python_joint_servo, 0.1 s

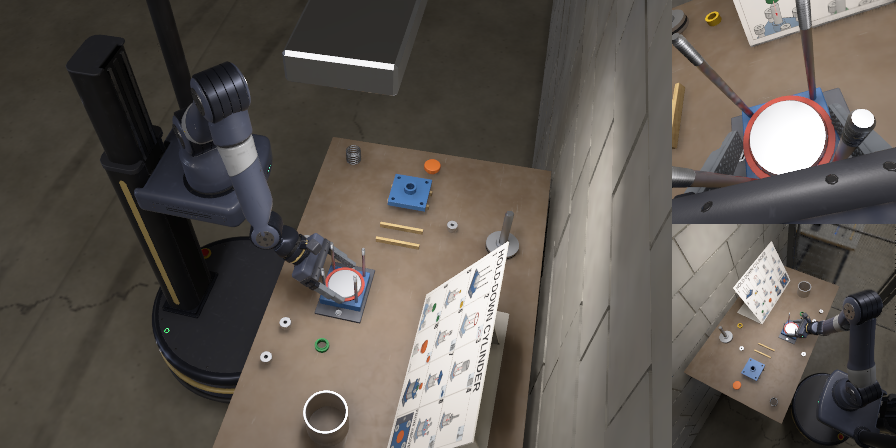R joints 43 45 113 118 37 25, 477 -229 49, 77 0 -64, 1 -100 1, 91. Torso joints 532. Base. Camera 755 -1036 1345, -21 58 -78, 96 27 -5
arm.servo_j([0.750, 0.790, 1.968, 2.064, 0.639, 0.435])
arm.gripper.move(0.091)
torso.move(0.532)
base.move(0.000, 0.000, 0.000)

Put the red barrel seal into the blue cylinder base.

arm.servo_j([0.750, 0.801, 1.965, 2.075, 0.642, 0.422])
arm.gripper.move(0.079)
base.move(0.000, 0.000, 0.001)
